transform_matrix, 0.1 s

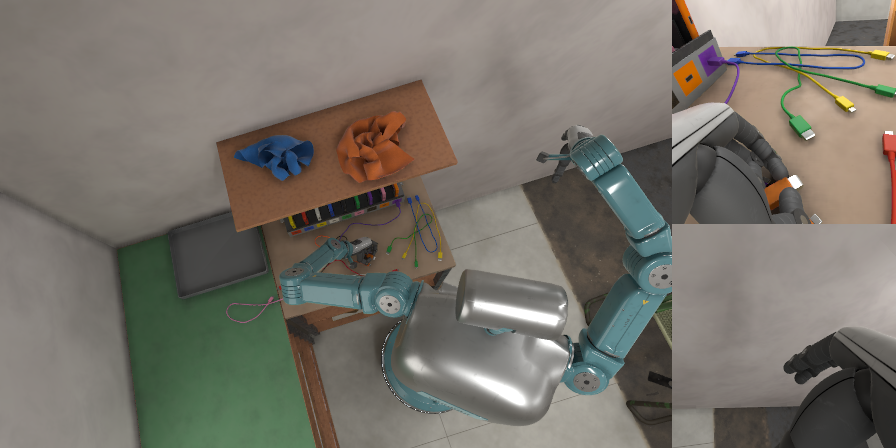R 473 -22 654, 0 0 -100, 100 0 0, 96, tips 15 -12 123, 21 106 124, 4 106 125. L 229 382 3, -16 -48 -86, -98 21 7, 3, tips 19 -33 106, 18 -59 108, 6 -44 65. Base. Camera -167 205 1653, 27 21 -94, 39 -92 -9
right matrix: -0.001 1.000 -0.003 0.473 1.000 0.001 -0.002 -0.022 -0.002 -0.003 -1.000 0.654; gripper: 0.096; thumb: 0.015 -0.012 0.123; index: 0.021 0.106 0.124; middle: 0.004 0.106 0.125
left matrix: -0.142 -0.976 -0.165 0.229 -0.853 0.205 -0.479 0.382 0.502 0.073 -0.862 0.003; gripper: 0.003; thumb: 0.019 -0.033 0.106; index: 0.018 -0.059 0.108; middle: 0.006 -0.044 0.065
base: 0.000 0.000 0.000

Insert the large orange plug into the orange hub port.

right matrix: -0.001 1.000 -0.003 0.472 1.000 0.001 -0.002 -0.023 -0.002 -0.003 -1.000 0.654
left matrix: -0.143 -0.976 -0.166 0.215 -0.853 0.206 -0.479 0.394 0.502 0.073 -0.862 0.029; gripper: 0.000; thumb: 0.019 -0.037 0.104; index: 0.020 -0.053 0.105; middle: 0.006 -0.045 0.063
